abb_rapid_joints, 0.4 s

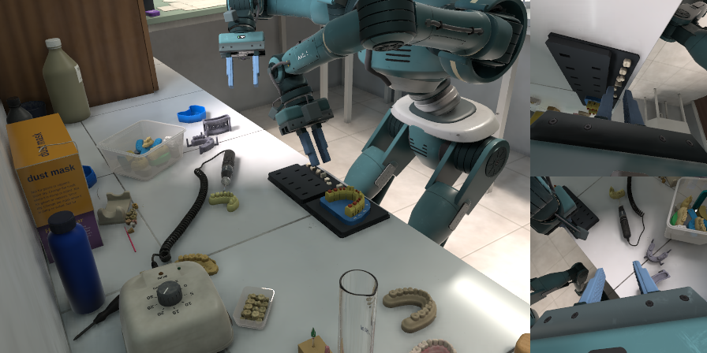R joints 78 76 -68 131 -82 61 -5, 396 -181 142, 32 54 -77, 86 -51 0, 50. L joints 108 7 -117 104 103 -97 -1, 371 102 41, -1 57 -82, -100 0 1, 18. Torso joints 264. Base. Camera 895 838 515, -41 -77 -49, -87 50 -6
T_ROB_R: MoveAbsJ [78.3,75.8,-67.6,131.0,-82.0,61.1,-4.8], vmax, fine, tool0;
T_ROB_R: g_MoveTo 49.8;
T_ROB_L: MoveAbsJ [107.9,7.3,-117.2,103.7,102.8,-97.4,-0.9], vmax, fine, tool0;
T_ROB_L: g_MoveTo 17.9;
Set_torso [264.3];
Set_base [0.0,0.0,0.0];

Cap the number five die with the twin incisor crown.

T_ROB_L: MoveAbsJ [106.2,8.7,-119.2,104.6,100.3,-95.8,-0.8], vmax, fine, tool0;
